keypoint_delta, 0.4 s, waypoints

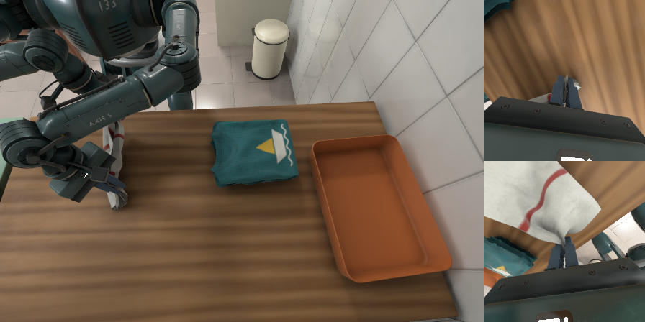R -321 537 383, 24 97 0, -81 20 55, 5. L -282 539 173, 25 97 -2, -53 11 -84, 6. Base. Camera 665, 3 91 41, 100 -3 0

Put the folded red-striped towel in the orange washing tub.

R527430475475506485484502482 L512430479481499478479506468
